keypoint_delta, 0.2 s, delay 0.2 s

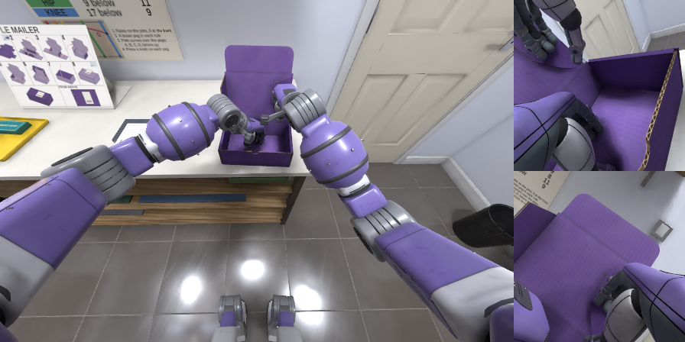R 69 357 483, -4 90 44, -8 -44 90, 43, tips 15 17 124, 21 76 126, 4 74 125, -13 77 122. L -10 473 431, -1 100 -3, -63 -3 -78, 47, tips 15 -17 124, 21 -81 126, 4 -77 125, -12 -77 121. Base. Head 0 56. Camera 492, 0 83 56, 100 0 0

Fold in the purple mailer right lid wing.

R547500444497503494483500501t500501501i500499500m501505501 L499514501493497491498502498i500497500m499495502 B500500500
